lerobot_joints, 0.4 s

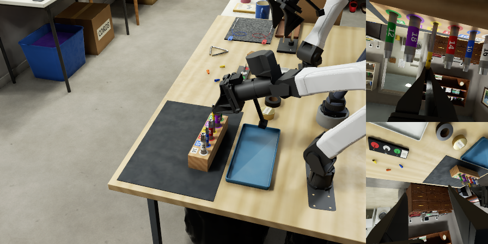R joints 49 -33 102 78 100 16, 193 -176 243, 49 29 -82, -50 87 1, 75. L joints 28 -31 147 -1 108 8, 370 187 133, 90 -14 -41, 15 99 0, 7. Camera 260 1107 790, 18 -78 -60, -98 -20 -4
{"right_j1.pos": 48.7, "right_j2.pos": -33.3, "right_j3.pos": 101.6, "right_j4.pos": 78.0, "right_j5.pos": 100.2, "right_j6.pos": 15.7, "right_grip.pos": 100, "left_j1.pos": 28.1, "left_j2.pos": -31.0, "left_j3.pos": 147.0, "left_j4.pos": -0.6, "left_j5.pos": 107.8, "left_j6.pos": 8.0, "left_grip.pos": 9}

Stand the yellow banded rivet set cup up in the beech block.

{"right_j1.pos": 48.7, "right_j2.pos": -33.3, "right_j3.pos": 101.6, "right_j4.pos": 78.0, "right_j5.pos": 100.2, "right_j6.pos": 15.7, "right_grip.pos": 100, "left_j1.pos": 28.7, "left_j2.pos": -29.3, "left_j3.pos": 154.7, "left_j4.pos": -11.3, "left_j5.pos": 108.7, "left_j6.pos": 7.9, "left_grip.pos": 3}
